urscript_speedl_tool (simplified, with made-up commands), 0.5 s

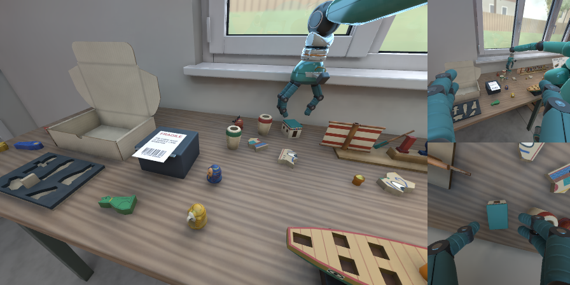R 265 203 496, -1 100 1, -100 -1 -8, 61, tips 0 -40 145, 12 39 146, -12 39 146. L -391 -142 -50, 63 11 77, 77 0 -64, 126, tips 0 75 145, 12 -74 147, -12 -74 147. Base. Head -20 33. Camera 290, 0 55 84, 100 0 0

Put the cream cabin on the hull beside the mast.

right: speedl(in_tool([0.001, -0.001, 0.030, -0.01, 0.02, -0.01]), a=5)
right: rq_move(130)
right: set_thumb([0.000, 0.000, 0.000])
right: set_index([0.000, 0.000, 0.000])
right: set_middle([0.000, 0.000, 0.000])
left: speedl(in_tool([0.000, 0.000, 0.000, 0.00, 0.00, 0.00]), a=5)
left: rq_move(0)
left: set_thumb([0.000, 0.000, 0.000])
left: set_index([0.000, 0.000, 0.000])
left: set_middle([0.000, 0.000, 0.000])
set_base([0.000, 0.000, 0.000])
set_head([0.00, 0.00])
